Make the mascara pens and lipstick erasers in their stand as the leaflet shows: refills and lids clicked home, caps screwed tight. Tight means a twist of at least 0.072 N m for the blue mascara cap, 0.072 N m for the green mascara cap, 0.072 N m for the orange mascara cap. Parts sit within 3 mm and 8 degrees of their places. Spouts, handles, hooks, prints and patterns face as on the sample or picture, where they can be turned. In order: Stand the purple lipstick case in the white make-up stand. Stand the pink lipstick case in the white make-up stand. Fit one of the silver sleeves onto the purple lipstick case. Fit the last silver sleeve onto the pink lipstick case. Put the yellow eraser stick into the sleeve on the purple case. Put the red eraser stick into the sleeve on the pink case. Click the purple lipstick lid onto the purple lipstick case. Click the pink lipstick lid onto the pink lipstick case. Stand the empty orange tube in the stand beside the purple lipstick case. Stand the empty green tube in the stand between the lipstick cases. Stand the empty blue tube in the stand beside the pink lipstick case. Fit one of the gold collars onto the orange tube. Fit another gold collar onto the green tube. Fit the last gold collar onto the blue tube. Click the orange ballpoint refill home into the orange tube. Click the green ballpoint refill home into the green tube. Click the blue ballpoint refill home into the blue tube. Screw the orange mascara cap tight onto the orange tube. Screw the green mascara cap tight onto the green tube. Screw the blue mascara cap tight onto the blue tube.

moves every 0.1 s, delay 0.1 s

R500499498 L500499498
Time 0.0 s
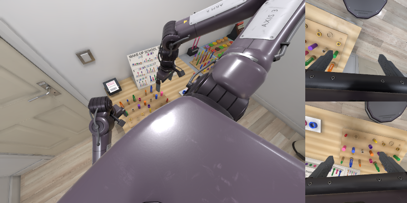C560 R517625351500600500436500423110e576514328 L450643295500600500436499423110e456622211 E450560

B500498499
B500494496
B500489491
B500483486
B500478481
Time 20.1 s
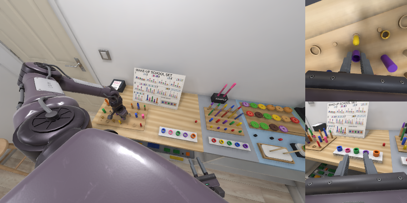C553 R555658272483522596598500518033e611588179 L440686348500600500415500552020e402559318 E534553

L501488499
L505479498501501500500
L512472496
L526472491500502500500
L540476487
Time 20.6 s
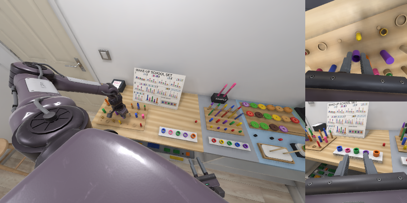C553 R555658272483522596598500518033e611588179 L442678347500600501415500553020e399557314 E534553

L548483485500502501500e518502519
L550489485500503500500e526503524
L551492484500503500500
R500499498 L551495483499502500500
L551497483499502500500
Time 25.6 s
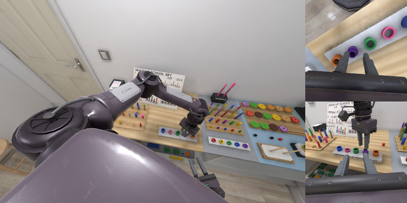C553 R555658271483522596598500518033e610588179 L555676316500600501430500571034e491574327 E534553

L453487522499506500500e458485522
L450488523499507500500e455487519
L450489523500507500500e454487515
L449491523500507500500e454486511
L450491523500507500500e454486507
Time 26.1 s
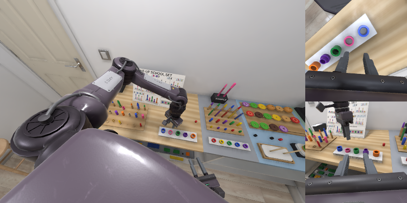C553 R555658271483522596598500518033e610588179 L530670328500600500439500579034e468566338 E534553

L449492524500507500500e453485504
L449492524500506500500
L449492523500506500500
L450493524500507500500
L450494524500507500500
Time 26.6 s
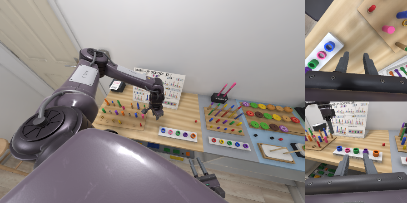C553 R555657271483522596598500518033e611587179 L502665341500600500450500586034e441558339 E534553

L450494524500506500500e460490487
L450495523500506500500e465490486
L450496523501507500500
L449497523501507501500
L450498524500507501500
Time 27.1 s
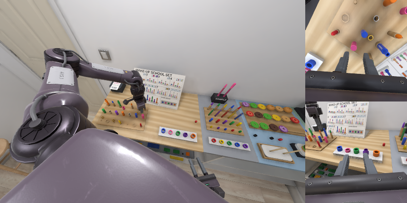C553 R555658271483522596598500518033e611588179 L474663354501600500461500592034e418554330 E534553

L450500524500507500500
L451503523500506500500
L451507523500506500500
L454513521501507500500
L460521518501507500500
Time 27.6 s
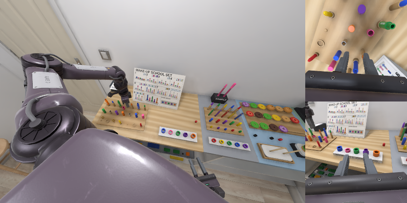C553 R555658271483522596598500518033e611588179 L450665366500600499472501596034e407554322 E534553

L471525514501507500500
L484526508501507500500
R501500499 L493522502500506501500
L498515500500505501500
L500508499501503500500
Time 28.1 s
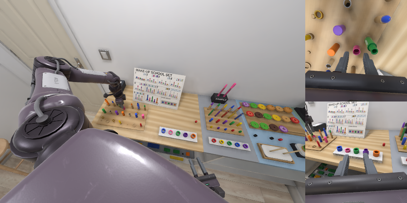C553 R556658271483522596598500518033e611588179 L436679373500600499485501599034e410558324 E534553

hold
hold
hold
hold
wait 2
L501498499
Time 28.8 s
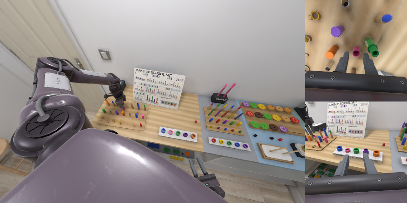C553 R555658271483522596598500518033e611588179 L436680373500600500487500599034e410559325 E534553

hold
hold
hold
L500506499
L500513499
L500514499e507511504
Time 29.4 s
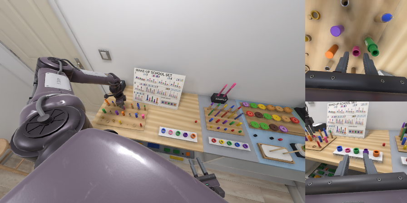C553 R555658271483522596598500518033e611588179 L436681373500600500487500599034e411559325 E534553

L500511499
L499506498
hold
hold
L501499499500500500466
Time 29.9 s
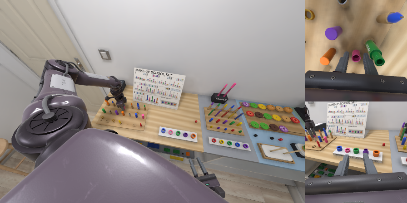C553 R556658271483522596598500518033e611588179 L436686373500600500487500599034e413562326 E534553

hold
hold
hold
hold
hold
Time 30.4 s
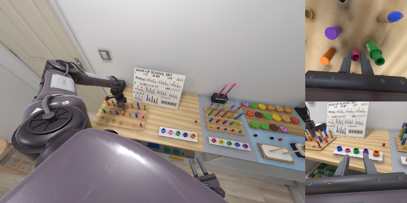C553 R555658271483522596598500518033e611588179 L436686373500600500487500599020e413562326 E534553

hold
hold
L500494499
L501488498
L504478496
L510471494
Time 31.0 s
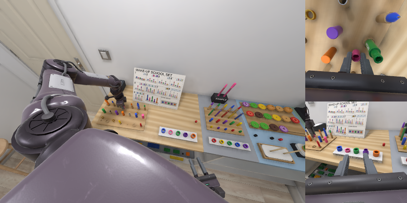C553 R555658271483522596598500518033e611588179 L436684373500600500487500599020e412561325 E534553

L523471486
L535476479
L542483475
L546489474
L547493473e517499513
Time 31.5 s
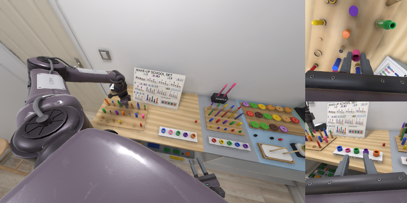C553 R556658271483522596598500518033e611588179 L450671365500600501487499599020e408557323 E534553

L546496472
L546497472
L546499471
L547499473
L546500473
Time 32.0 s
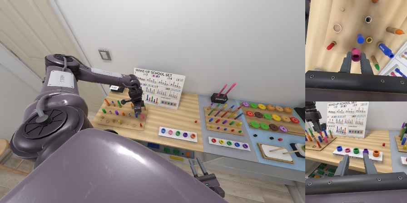C553 R555658271483522596598500518033e611588179 L473670352500600500487500599020e418559330 E534553

L546501473499500500500e540506516
L546502472
L546502473
L546502473
L546503473
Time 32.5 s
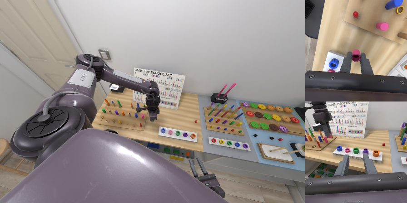C553 R555658271483522596598500518033e610588179 L502670336500600500487500599020e438563337 E534553

L545504474e548510502
L542505475
L538506478
L530508481
L522508486
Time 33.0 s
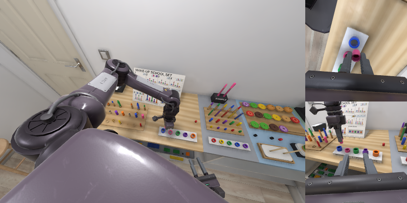C553 R555658271483522596598500518033e610588179 L526673323500600500487500599020e462569338 E534553

L513508492
L505507496
L500504498
hold
hold
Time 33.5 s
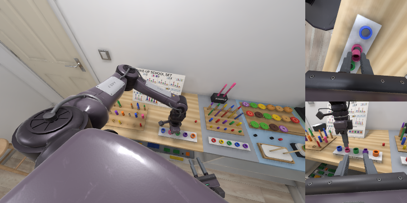C553 R555658271483522596598500518033e610588179 L533677319500600500487500599020e470573336 E534553

L499499500
hold
L498500500
L498500501
hold
L498499500
hold
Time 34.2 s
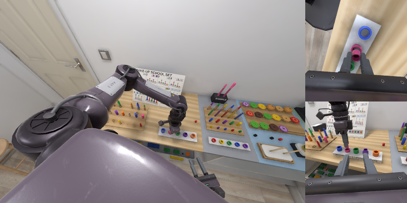C553 R555658271483522596598500518033e610588179 L533677319500600500487500599020e469573336 E534553

hold
L499503499
L499507499
L498510500
L499510500
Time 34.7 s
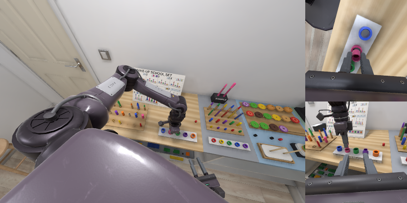C553 R555658271483522596598500518033e610588179 L533679319500600500487500599020e470574335 E534553

L499510499
L499509499501500500500
hold
L499501500
hold
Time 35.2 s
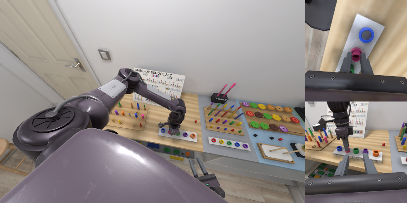C553 R555658271483522596598500518033e610588179 L533684319500600501487499599020e471576334 E534553

hold
hold
hold
L498500499500500500514
Le503497500
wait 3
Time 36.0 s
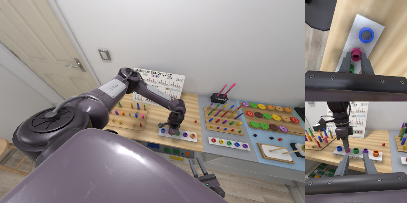C553 R555658271483522596598500518033e610588179 L532684319500600500487500599030e471576334 E534553

hold
L499494500
L499486500
L495482502500500500495
L487482505
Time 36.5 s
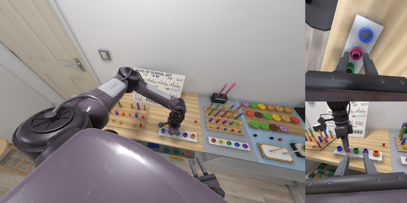C553 R555658271483522596598500518033e610588179 L532682319500600500487500599034e470575335 E534553

L476485510
L464489516
L455493520
L451495521e455487503
L451496521e456485500
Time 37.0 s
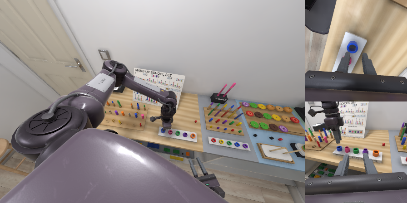C553 R555658271483522596598500518033e610588179 L518674326500600500487500599029e454569338 E534553

L452497521
L452498521
L451499521
L452499521
L452500521
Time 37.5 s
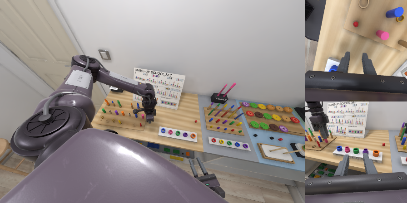C553 R555658271483522596598500518033e611588179 L491673338500600500487500599029e429562335 E534553

L452501521e468490485
L452501521
L454502520
L457504519
L464505516
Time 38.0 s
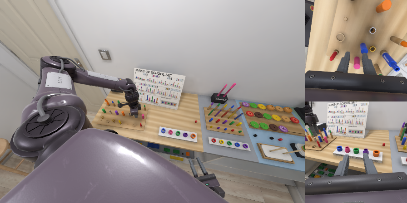C553 R555658271483522596598500518033e611588179 L465674349500600500487500599029e412558326 E534553

L472507512
L481508507
L491507503
L497505501
hold
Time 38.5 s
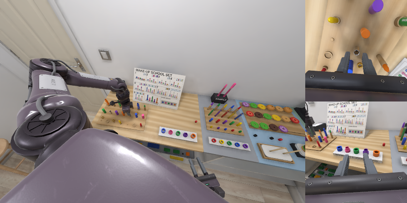C553 R556658271483522596598500518033e611588179 L452678355500600500487500599029e408559322 E534553

L500499499
hold
L500499499
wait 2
L501499498
hold
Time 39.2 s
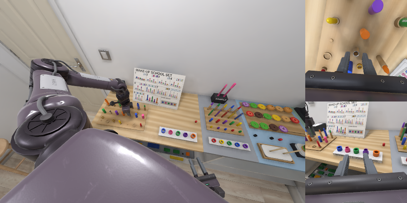C553 R555658271483522596598500518033e611588179 L451679356499600500487500599029e408559322 E534553

hold
hold
L500503499
L500507499
L500512499500500499500
L500514499
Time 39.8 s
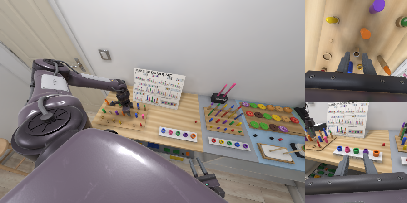C553 R555658271483522596598500518033e611588179 L452680355500600500487500599029e408559323 E534553

L500511499
L501506499
L500502499
hold
hold
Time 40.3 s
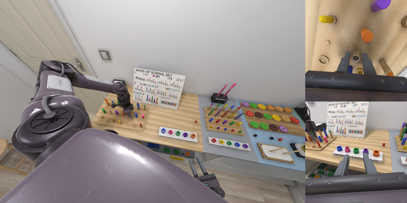C553 R555658271483522596598500518033e611588179 L452686356500600500487500599029e411562324 E534553

L500499499500500500471
hold
hold
hold
hold
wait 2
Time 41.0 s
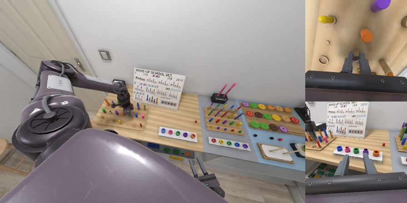C553 R555658271483522596598500518033e611588179 L452686356500600500487500599015e411562324 E534553

hold
L500497499
L500493499
L500487499
L501481498
L506474496
L513469494
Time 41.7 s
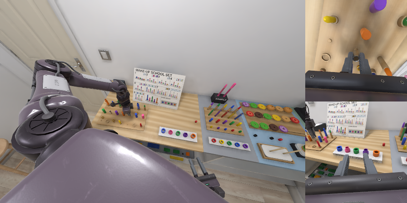C553 R555658271483522596598500518033e611588179 L452681355500600500487500599015e408560323 E534553

L527471488e503491504
L540476483500500501500
L548483481
L551490479
L551494478
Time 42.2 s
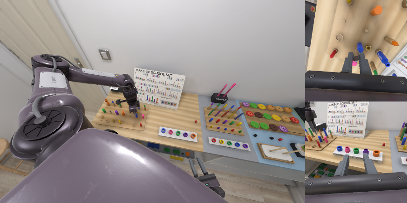C553 R556658272483522596598500518033e611588179 L469667349500600500487500599015e412556326 E534553

L550496478
L550498479e541505519
L550498479e546505517
L551499480e548506514
L550500479e550509510
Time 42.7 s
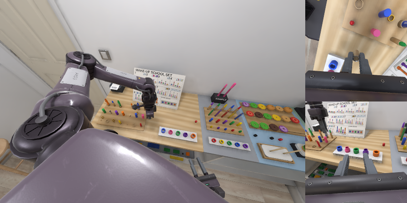C553 R555658271483522596598500518033e611588179 L497665338500600500487500599015e432560336 E534553

L550501479e551510506
L550501479e551507503
L550501479
L549502479
L549503479
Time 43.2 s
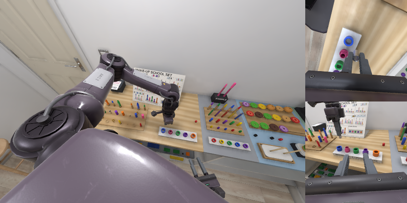C553 R555658271483522596598500518033e610587179 L525665328500600500487500599015e460563339 E534553

L549504480
L546505481
L542505483e544506481
L533507486e535505482
L525508490e526506484
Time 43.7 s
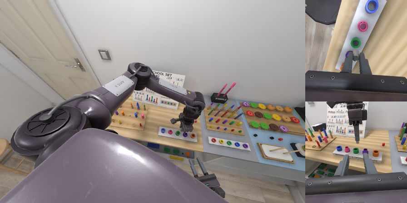C553 R555658271483522596598500518033e610588179 L551668317500600500487500599015e485569331 E534553

L514508494
L506507497
L501504499
hold
hold
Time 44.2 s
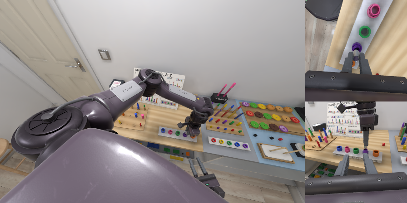C553 R555658271483522596598500518033e610588179 L559673314500600500487500599015e493572326 E534553

hold
hold
L498499500
L497499500
L497499501
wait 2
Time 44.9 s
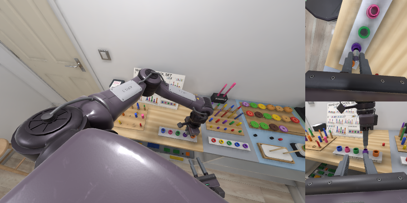C553 R555658271483522596598500518033e610588179 L559673315500600500487500599015e493571327 E534553

hold
L499503499
L499507499
L499509499
L499509499500500500500
L498509499
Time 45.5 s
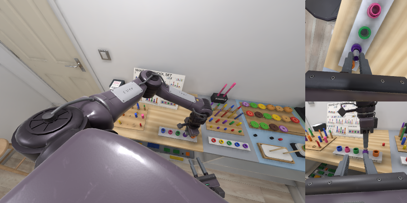C553 R555658271483522596598500518033e610588179 L559676314500600500487500599015e494573326 E534553

L498510499
L498511500
L498512499
L498512499
L498512499
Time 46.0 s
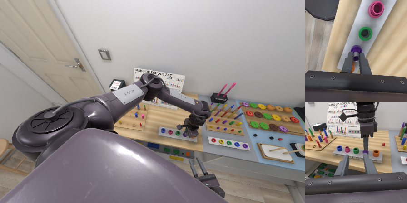C553 R555658272483522596598500518033e610588180 L559679315500600501487499599015e495575325 E534553

hold
hold
L498505499
L498502499
L498500499
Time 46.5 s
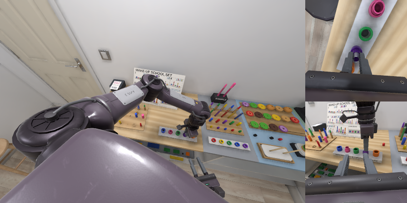C553 R555658272483522596598500518033e610588180 L560681315500600501487499599015e495576324 E534553

L498498499
hold
L498498499
hold
hold
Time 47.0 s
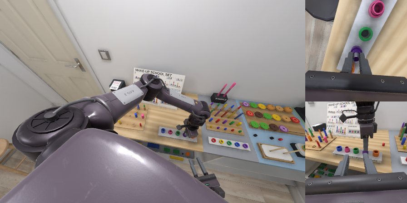C553 R555658271483522596598500518033e610588179 L559680314500600501487499599015e494576324 E534553

L498499500500500500514
hold
hold
hold
L499499499
L499497500
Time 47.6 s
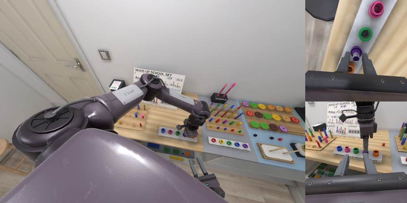C553 R555658271483522596598500518033e610588179 L559680315500600501487499599029e494576324 E534553

L499494500
L498488500
L497484500
L490484503
L479487506e485489513
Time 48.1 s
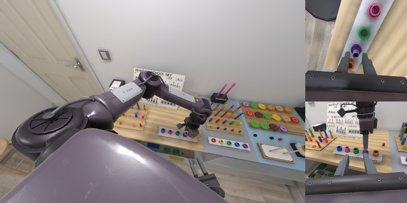C553 R555658271483522596598500518033e610588179 L558675315500600501487499599029e493574326 E534553

L465490510
L454493514
L448496516
L446497517
L446498516e452490512
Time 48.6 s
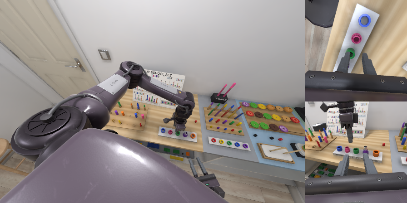C553 R555658271483522596598500518033e610588179 L537671321500600501487499599029e475569335 E534553

L447499516
L447499516
L446500517
L446500517
L446500517e451490492
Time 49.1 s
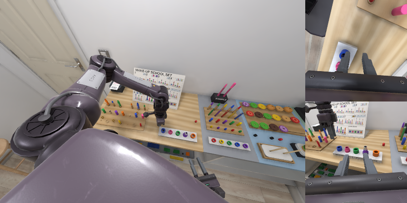C553 R555658271483522596598500518033e610588179 L507670331500600501487499599029e447564339 E534553

L446500517e454489489
L447501516e456490486
L448501516e456493482
L447501517e459491480
L446502517500500500500
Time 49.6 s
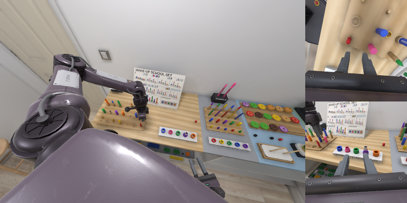C553 R555658271483522596598500518033e611588179 L478671340500600500487500599029e421559331 E534553

L447501517
L447501516
L447502516
L448502516
L448502517
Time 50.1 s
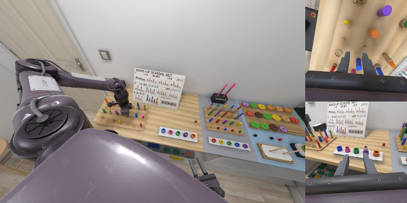C553 R555658271483522596598500518033e611588179 L449673349500600500487500599029e403556318 E534553

L448503517
L448503516
L451504515
L455505514
L463506511501500500500
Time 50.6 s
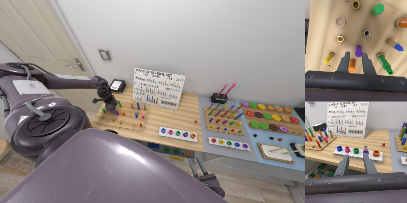C553 R556658272483522596598500518033e611588179 L421675358500600500487500599029e396555310 E534553

L472507508
L483506505
L492506502
hold
L500500498
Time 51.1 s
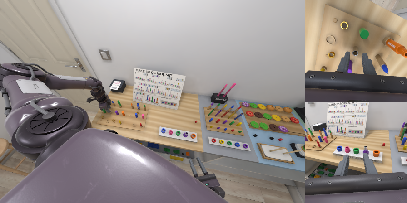C553 R556658271483522596598500518033e611588179 L410679362500600500487500599029e396555311 E534553

hold
L500499499
L500500499
L500503499
L500506498
L501510498
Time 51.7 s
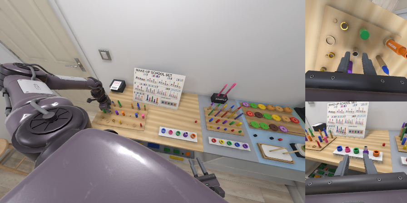C553 R556658271483522596598500518033e611588179 L410680362500600500487500599029e397556311 E534553

L501513498
L501511498
L500507498
hold
hold
